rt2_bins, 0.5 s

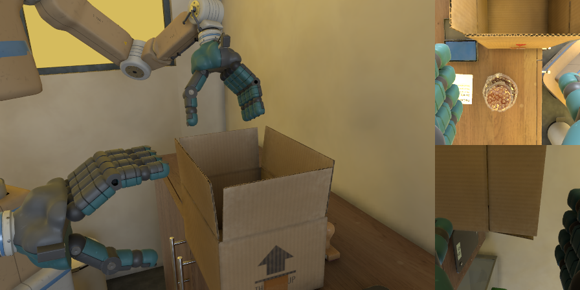R 539 -29 207, 59 80 -12, 8 9 99, 146, tips 0 -88 180, 43 84 184, 14 84 184, -14 84 184, -43 84 184. L 509 350 283, 28 -28 -92, -71 -70 0, 137, tips 0 83 181, 43 -80 183, 14 -80 183, -14 -80 183, -43 -80 183. Camera 866 -414 472, -42 85 -31, 90 43 -4

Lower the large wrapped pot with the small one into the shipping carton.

0 128 128 128 128 128 128 17 128 128 128 128 128 128 128 128 128 128 128 128 128 128 128 99 175 66 128 130 129 31 128 128 128 128 128 128 128 128 128 128 128 128 128 128 128
